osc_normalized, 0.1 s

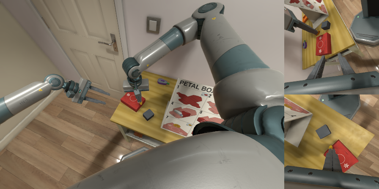R 450 -144 95, -3 -9 -100, 37 93 -10, 0. L 534 48 103, -15 -68 -72, -51 68 -53, 50. Base. Head -22 55. Camera 122 -27 662, 52 -22 -83, -38 -93 0

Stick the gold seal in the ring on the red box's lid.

[0.023, 0.010, -0.003, -0.002, 0.003, 0.123, 1.00, 0.000, 0.000, 0.000, 0.000, 0.000, 0.000, 0.22, 0.000, 0.000, 0.000, 0.000, 0.000]
